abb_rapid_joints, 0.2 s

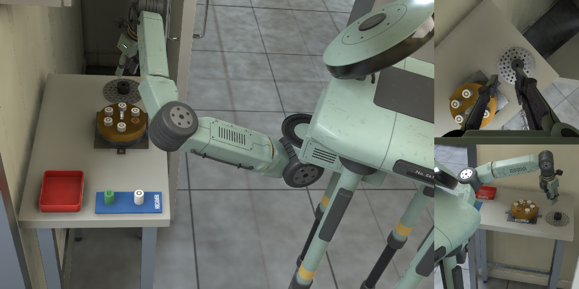R joints -35 109 73 89 84 94 -40, 798 -127 978, 30 -6 -95, -28 -96 -3, 34. Torso joints 553. Camera 205 1013 1919, 17 -70 -69, -93 -34 12
MoveAbsJ [-35.1,109.1,73.1,88.8,83.8,93.9,-40.3], vmax, fine, tool0;
g_MoveTo 33.7;
Set_torso [553.0];

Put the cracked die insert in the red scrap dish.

MoveAbsJ [-45.6,108.3,68.2,99.7,82.9,93.9,-26.8], vmax, fine, tool0;
